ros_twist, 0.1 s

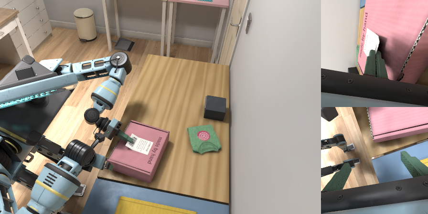R 441 -131 920, 3 38 -92, 99 -13 -2, 110. L 523 45 871, 89 -15 -43, -42 7 -90, 0. Base. Camera 769 -618 1813, -11 69 -71, 98 20 4

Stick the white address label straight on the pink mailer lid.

right_twist: {linear: {x: 0.000, y: 0.000, z: 0.000}, angular: {x: 0.00, y: 0.00, z: 0.00}}
right_gripper: {position: 0.110}
left_twist: {linear: {x: -0.002, y: 0.000, z: -0.010}, angular: {x: -0.04, y: -0.05, z: 0.00}}
left_gripper: {position: 0.003}
cmd_vel: {linear: {x: 0.000, y: 0.000}, angular: {z: 0.00}}
